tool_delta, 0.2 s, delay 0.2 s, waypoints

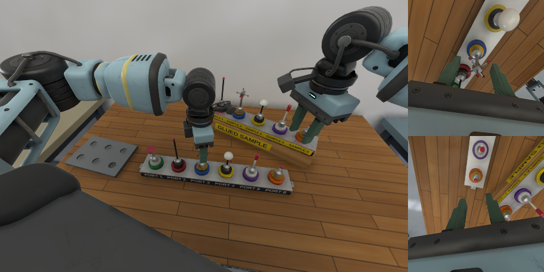R 237 281 292, 1 100 0, -27 1 96, 36. L -8 391 327, 1 100 0, 18 -1 -98, 56. Base. Head 24 45. Camera 518, 0 71 71, 100 0 0

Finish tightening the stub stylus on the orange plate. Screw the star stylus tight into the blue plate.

R499500500 L500500500500500500460 B500500500 E499500
